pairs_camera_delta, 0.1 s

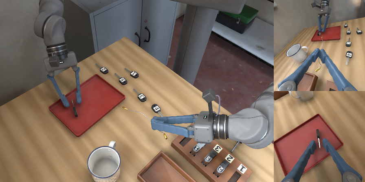R -223 33 806, 18 93 32, -93 27 -25, 24. L 56 93 677, -90 1 44, 42 -30 86, 0. Camera 1586, 3 -62 -78

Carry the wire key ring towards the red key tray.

L: position x=+0 y=+0 z=+0 grip=+1
